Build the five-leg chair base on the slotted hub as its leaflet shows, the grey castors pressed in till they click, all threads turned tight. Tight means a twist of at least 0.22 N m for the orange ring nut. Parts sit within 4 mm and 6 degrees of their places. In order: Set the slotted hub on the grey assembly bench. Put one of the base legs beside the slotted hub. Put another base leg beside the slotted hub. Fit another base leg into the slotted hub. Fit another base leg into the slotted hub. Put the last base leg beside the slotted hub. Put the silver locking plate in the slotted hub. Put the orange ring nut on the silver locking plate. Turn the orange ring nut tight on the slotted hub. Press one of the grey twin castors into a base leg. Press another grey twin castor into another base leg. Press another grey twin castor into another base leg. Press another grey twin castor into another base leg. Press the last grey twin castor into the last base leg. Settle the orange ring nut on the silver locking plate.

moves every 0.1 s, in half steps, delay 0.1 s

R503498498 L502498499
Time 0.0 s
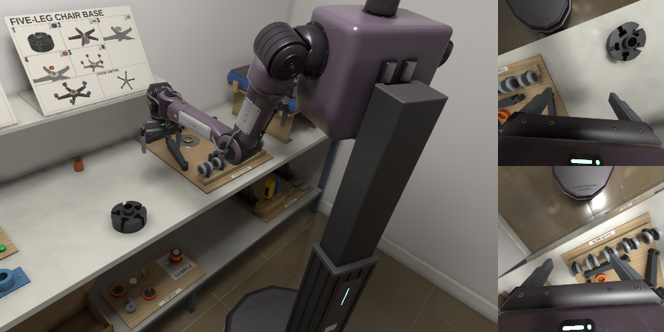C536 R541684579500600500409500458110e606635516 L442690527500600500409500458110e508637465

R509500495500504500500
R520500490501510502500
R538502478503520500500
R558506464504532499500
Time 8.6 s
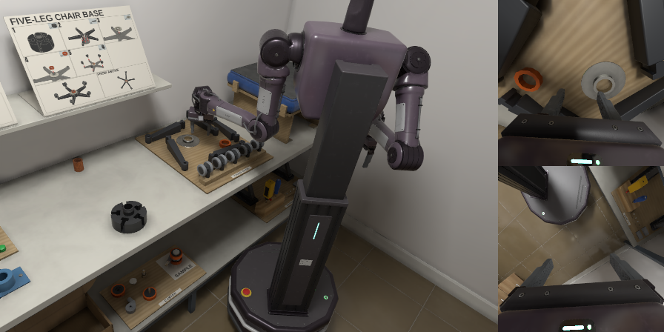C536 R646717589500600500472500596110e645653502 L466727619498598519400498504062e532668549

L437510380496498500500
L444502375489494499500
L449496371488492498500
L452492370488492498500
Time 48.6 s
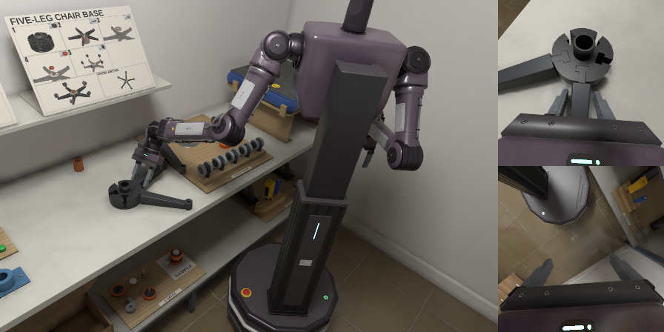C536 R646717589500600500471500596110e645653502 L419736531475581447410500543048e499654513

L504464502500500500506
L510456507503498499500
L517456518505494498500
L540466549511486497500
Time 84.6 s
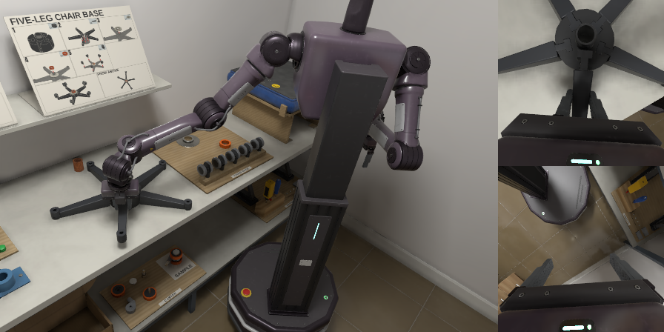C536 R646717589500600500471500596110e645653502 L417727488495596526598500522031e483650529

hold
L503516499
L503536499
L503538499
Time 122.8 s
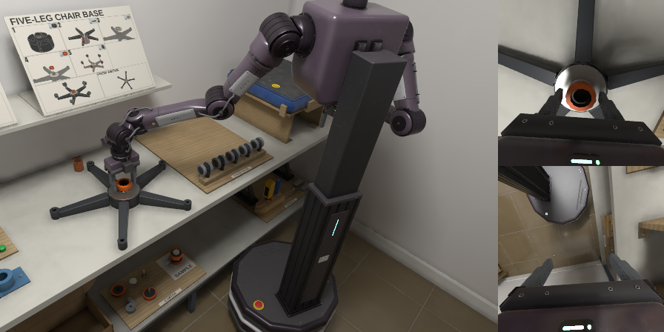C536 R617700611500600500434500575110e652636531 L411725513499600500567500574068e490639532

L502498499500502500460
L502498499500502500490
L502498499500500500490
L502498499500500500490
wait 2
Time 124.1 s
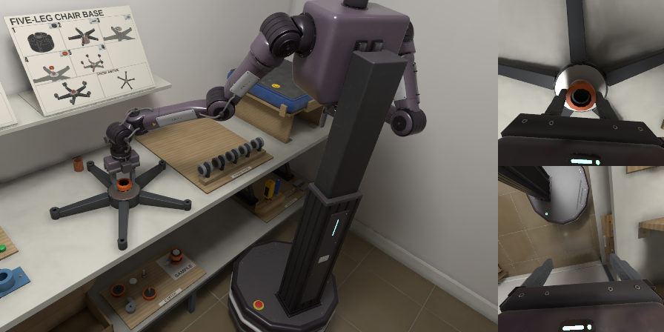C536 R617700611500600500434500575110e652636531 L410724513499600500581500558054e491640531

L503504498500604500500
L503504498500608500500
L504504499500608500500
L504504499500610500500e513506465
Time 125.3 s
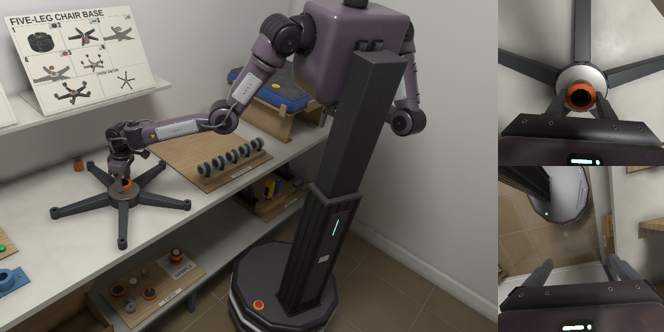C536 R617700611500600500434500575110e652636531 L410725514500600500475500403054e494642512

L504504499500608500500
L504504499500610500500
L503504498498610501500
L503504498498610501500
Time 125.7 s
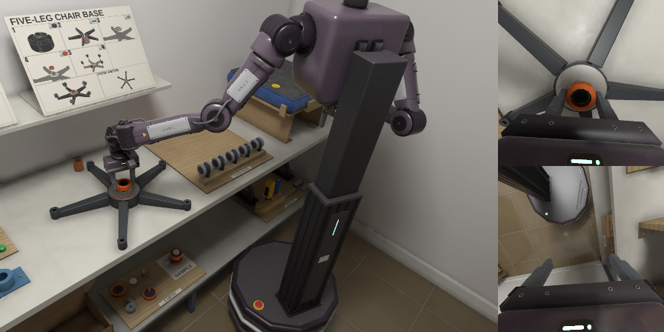C536 R617700611500600500434500575110e652636531 L410725514500600500411500454054e489637505

L504504499498610501500
L504504499498608501500
L504504499498608501500
L503504498500610500500
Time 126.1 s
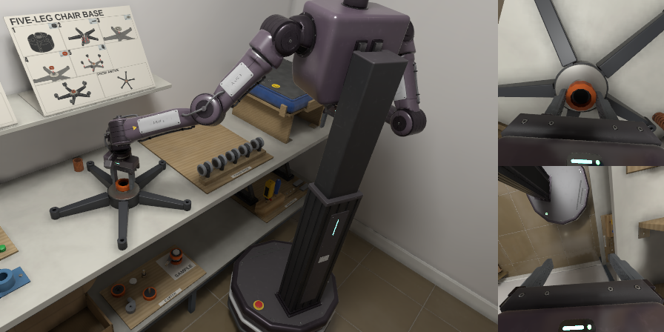C536 R617700611500600500434500575110e652636531 L410725514500600500406500534054e483631500

L503504498500608500500e486482491
L504504499498608501500
L504504499500610500500
L504504499500610500500
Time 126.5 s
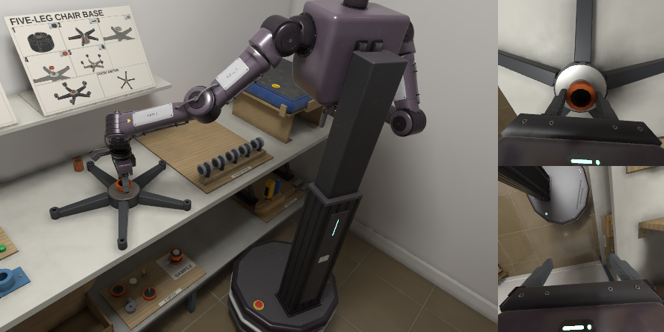C536 R617700611500600500434500575110e652636531 L410725514500600500462500592054e479626498

L504504499500608500500
L504504499500610500500
L504504499500610500500
L504504499500608500500e490488500
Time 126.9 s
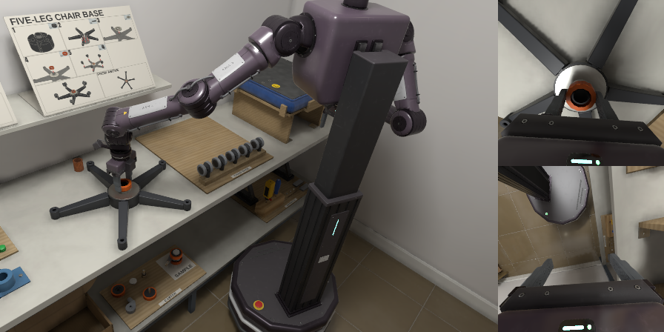C536 R617700611500600500434500575110e652636531 L410725514500600500543500590054e475621497

L504504499500600500500
L504504499500588500500
L504504499500564500500
L504504499500540500500
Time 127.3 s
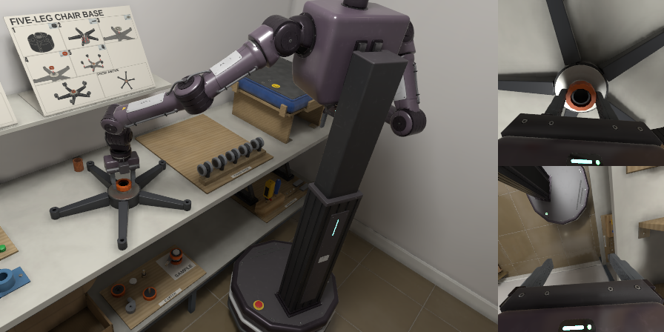C536 R617700611500600500434500575110e652636531 L410725513500600500591500541054e472618496

L504504499500518500500
L504504499500506500500
hold
hold
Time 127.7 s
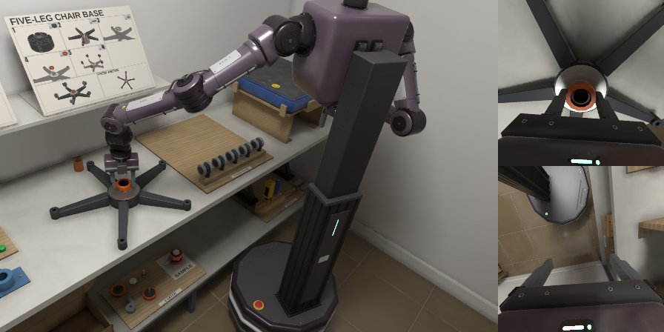C536 R617700611500600500434500575110e652636531 L410725513500600500596500530054e471617496

L504502499
L504500499500500500514
L504498499
hold
hold
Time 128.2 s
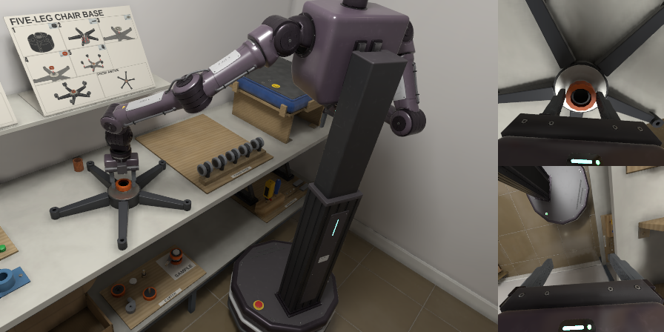C536 R616700611500600500434500575110e652636531 L410725513500600500596500529066e472616496

L504498499500496500500
L504498499500484500500
L504498499500466500500
L502498499500438500500
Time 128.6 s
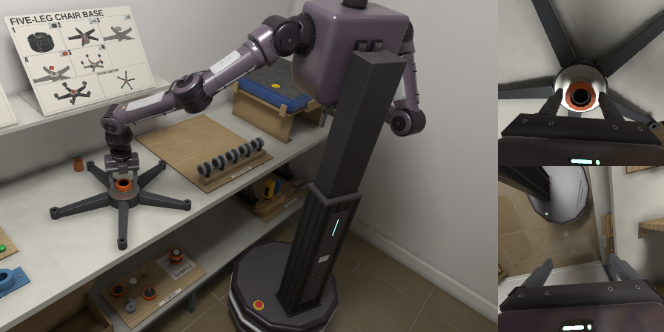C536 R617700611500600500434500575110e652636531 L410725513500600500592500538068e472617496

L502498499500414500500e514518505
L503498500500402500500
L504498499500398500500
L503496500498398501500
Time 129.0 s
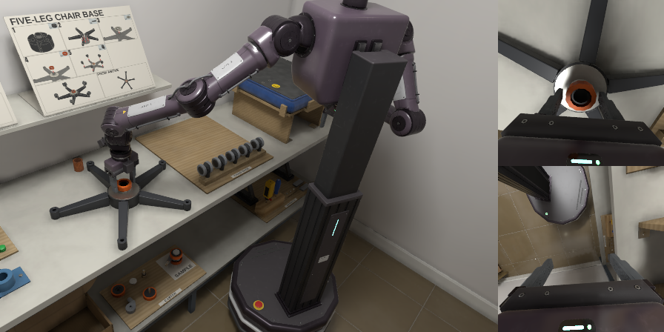C536 R617700611500600500434500575110e652636531 L410725513500600500549500587068e474620497

L503498498498396501500
L503498498501394502500e519524505
L502498499501394502500
L503498500500396500500
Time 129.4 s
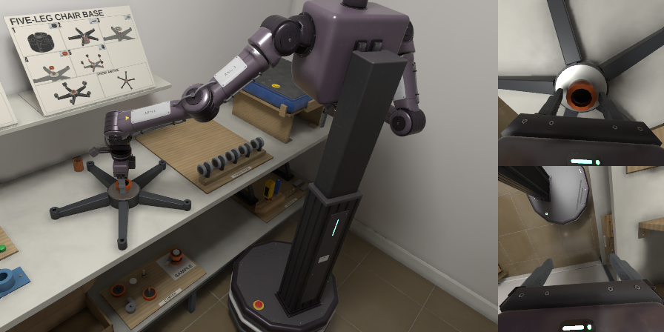C536 R617700611500600500434500575110e652636531 L410725513500600500471500596068e477624497

L503498500500398500500
L502498499500396500500
L503498500500396500500e522528513
L503496500498396501500
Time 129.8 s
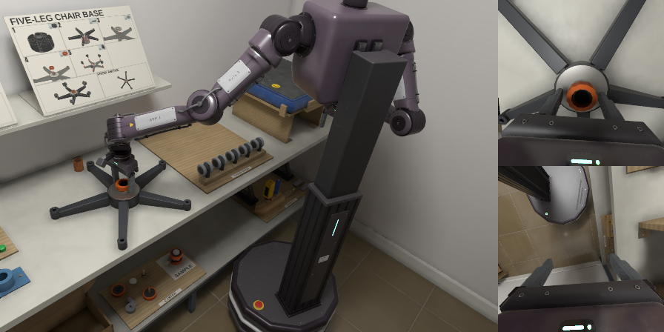C536 R617700611500600500434500575110e652636531 L410725513500600500411500546068e481628499

L504498499498396501500
L500498500500396500500
L502498499500396500500
L502498499500396500500
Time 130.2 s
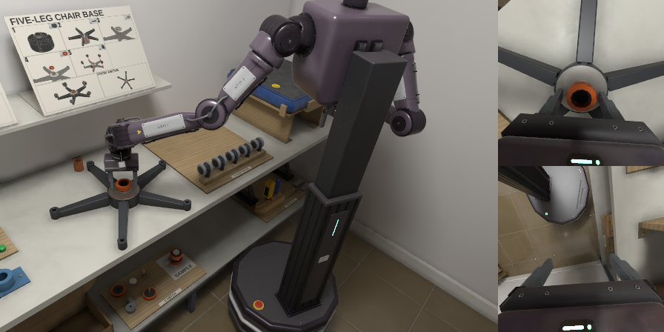C536 R617700611500600500434500575110e652636531 L410725513500600500405500468068e486634502

L503498500498396501500
L503498500498398501500
L502498499501398502500
L502498499501396502500
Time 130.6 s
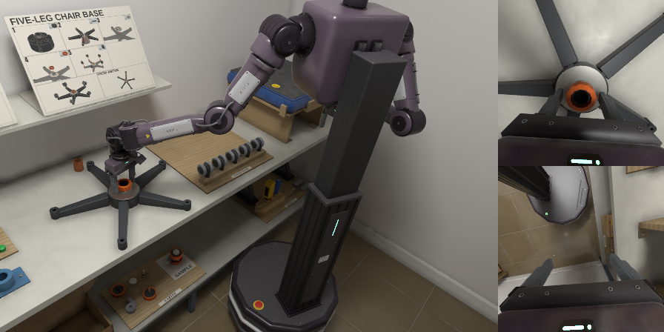C536 R617700611500600500434500575110e652636531 L410725513500600500457500410068e492640508

L503498500498396501500
L502498499498396501500
L502498499500398500500
L502498499500398500500
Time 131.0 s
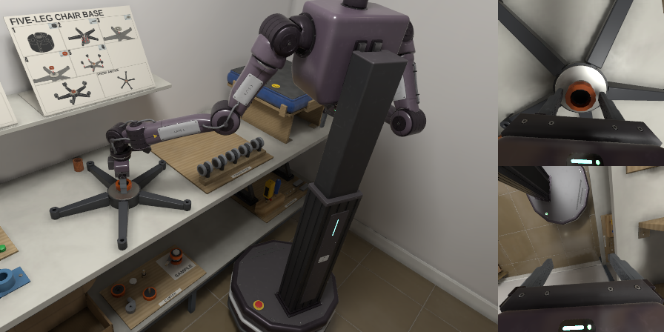C536 R617700611500600500434500575110e652636531 L410725513500600500536500407068e496643514

L503498500500398500500
L503498500500406500500
L502496499498420501500
L502498499498442501500
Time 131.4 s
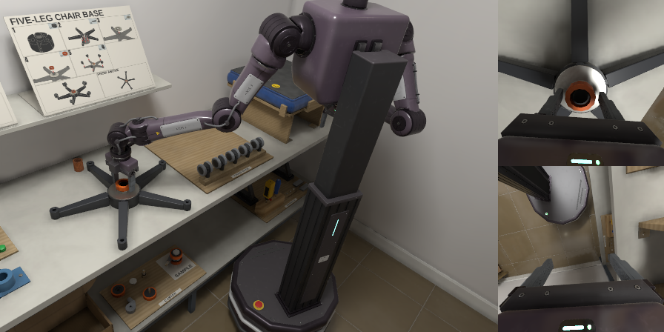C536 R617700611500600500434500575110e652636531 L410725514500600501590500456068e497644520

L503498498500466500460
L502498499500484500460
L502498499498496501460
hold
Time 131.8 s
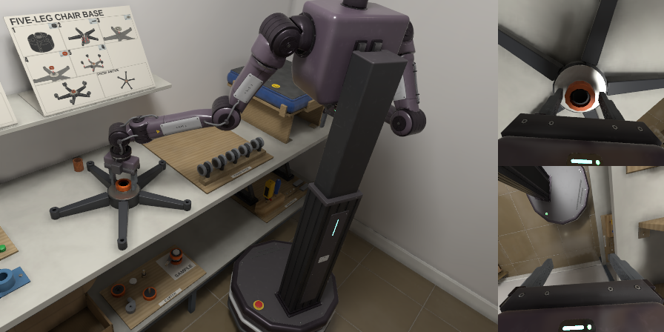C536 R617700611500600500434500575110e652636531 L410725513500600500598500479068e496644523

hold
L503498500500500500460
L502496499500500500490
L502496499500502500490
L502496499500502500490
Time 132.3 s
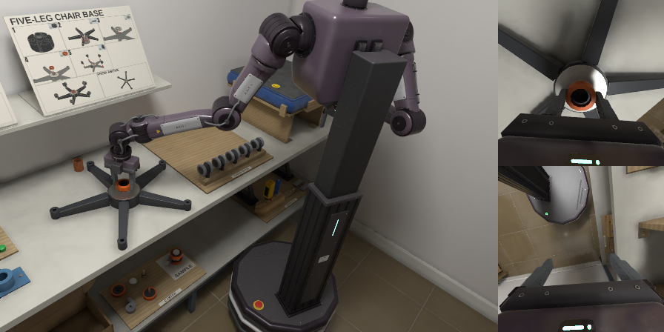C536 R617700611500600500434500575110e652636531 L410725513500600500598500478054e497644523

hold
hold
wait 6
L503498500500516500500
L503500500500536500500
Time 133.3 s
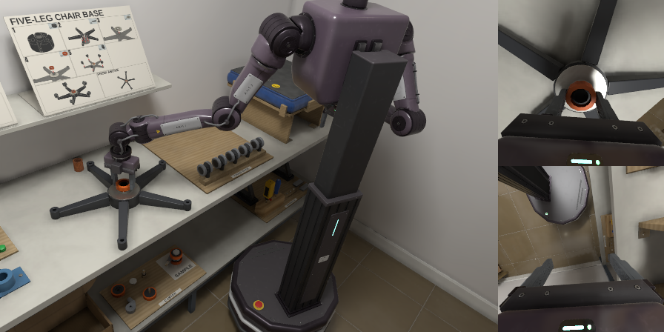C536 R617700611500600500434500575110e652636531 L410725513500600500597500476054e497644523

L502502499500564500500
L502502499500590500500
L502502499500602500500
L502502499500606500500
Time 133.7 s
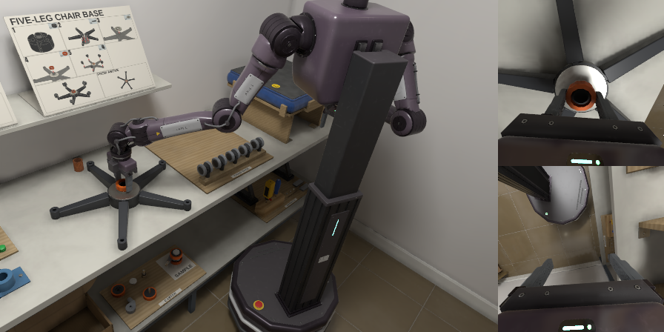C536 R617700611500600500434500575110e652636531 L410725513500600500570500429054e497644519

L503502498500608500500
L504502499499608498500
L504502499499608498500
L504502499499608498500
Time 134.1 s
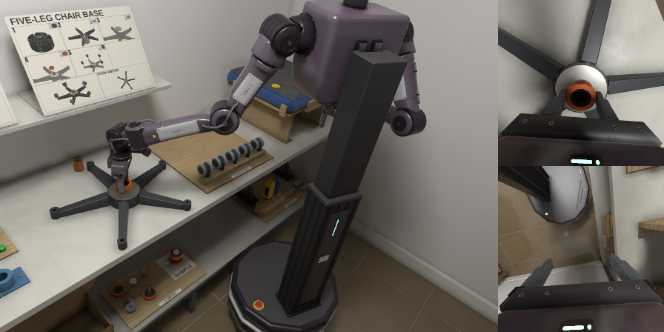C536 R617700611500600500434500575110e652636531 L410725514500600500495500400054e495642513

L503502498499606498500
L503502498499606498500
L503502498499608498500
L503502498497608500500
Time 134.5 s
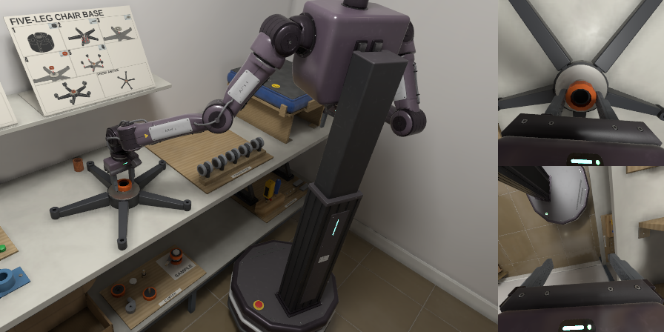C536 R617700611500600500434500575110e652636531 L410725514500600500424500436054e490638507

L503502498498606501500
L503502498498606501500
L503502498498606501500
L503502498498608501500
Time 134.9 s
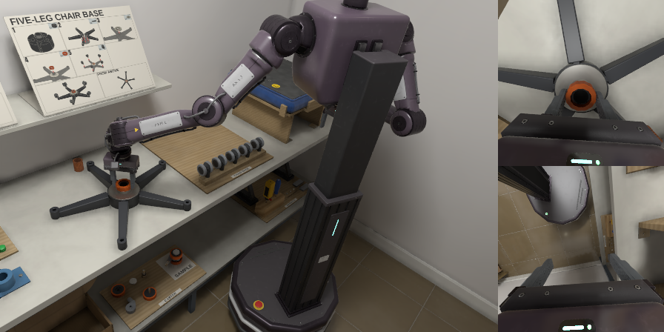C536 R617700611500600500434500575110e652636531 L410725514500600500401500512054e484632501

L503502498498608501500
L503504498498606501500
L503506498498606501500e486484498
L503510498498606501500
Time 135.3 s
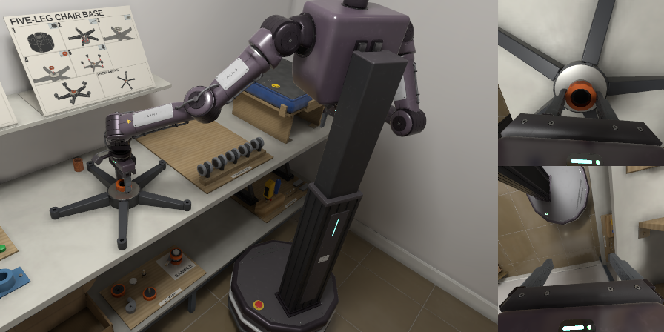C536 R617700611500600500434500575110e652636531 L410725514500600500442500581054e479626498

L502514499500606500500
L502516499500608500500
L502518499500606500500
L502518499500602500500
